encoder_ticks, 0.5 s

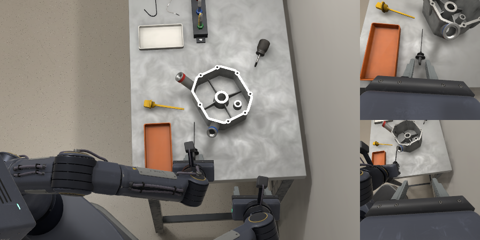R joints 47 1 26 98 19 59 -75, 454 -319 976, 46 41 -78, 67 -74 0, 64. L joints -69 63 -25 77 -31 64 111, 461 -121 825, 48 39 -79, 67 -74 4, 28. Torso joints 368. Camera 44 -463 2459, 27 26 -93, 67 -74 -1
2587,2054,2341,3167,2265,2716,1190,64,1260,2767,1764,2925,1693,2775,3305,28,368

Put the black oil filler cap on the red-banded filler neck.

2587,2054,2341,3167,2265,2716,1189,64,1260,2773,1763,2931,1691,2761,3310,28,368
